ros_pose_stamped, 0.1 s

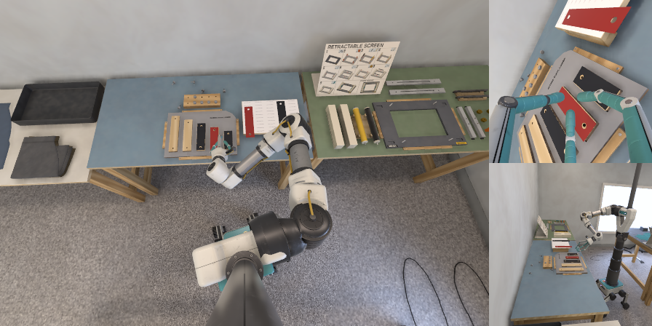R 573 -60 100, 78 -21 -59, -57 15 -81, 24, tips 0 -18 199, 16 10 199, -16 9 199. Base. Camera 30 -22 1135, 34 -11 -93, -30 -95 0
pose: {position: {x: 0.5731, y: -0.0602, z: 0.1001}, orientation: {x: -0.542, y: 0.707, z: -0.361, w: 0.277}}
gripper: {position: 0.0240}
thumb: {thumb_x: 0.0000, thumb_y: -0.0179, thumb_z: 0.1992}
index: {index_x: 0.0160, index_y: 0.0096, index_z: 0.1992}
middle: {middle_x: -0.0162, middle_y: 0.0092, middle_z: 0.1991}
base: {forward: 0.0000, left: 0.0000, turn_left: 0.000}

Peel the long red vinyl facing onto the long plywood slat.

pose: {position: {x: 0.5561, y: -0.1240, z: 0.1005}, orientation: {x: -0.544, y: 0.710, z: -0.354, w: 0.272}}
gripper: {position: 0.0237}
thumb: {thumb_x: 0.0000, thumb_y: -0.0180, thumb_z: 0.1992}
index: {index_x: 0.0158, index_y: 0.0098, index_z: 0.1991}
middle: {middle_x: -0.0159, middle_y: 0.0089, middle_z: 0.1990}
base: {forward: -0.0001, left: 0.0003, turn_left: 0.000}
